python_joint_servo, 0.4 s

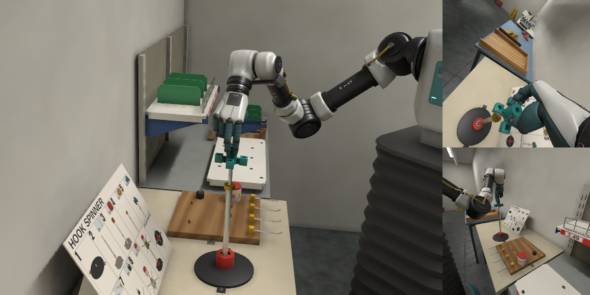R joints 27 37 112 58 -97 -15, 494 -316 349, 4 -2 -100, 79 61 2, 18, tips 15 29 124, 24 62 125, 6 64 125, -10 43 56, -22 42 51. Torso joints 449. Base. Camera 1223 509 764, -60 -72 -35, -78 62 6
arm.servo_j([0.476, 0.645, 1.954, 1.009, -1.687, -0.270])
arm.gripper.move(0.018)
arm.move_thumb(0.015, 0.029, 0.124)
arm.move_index(0.024, 0.062, 0.125)
arm.move_middle(0.006, 0.064, 0.125)
arm.move_ring(-0.010, 0.043, 0.056)
arm.move_little(-0.022, 0.042, 0.051)
torso.move(0.449)
base.move(0.000, 0.000, 0.000)

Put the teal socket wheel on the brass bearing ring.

arm.servo_j([0.454, 0.639, 1.951, 0.998, -1.668, -0.282])
arm.gripper.move(0.003)
arm.move_thumb(0.017, 0.047, 0.119)
arm.move_index(0.023, 0.053, 0.123)
arm.move_middle(0.006, 0.054, 0.121)
arm.move_little(-0.021, 0.041, 0.052)
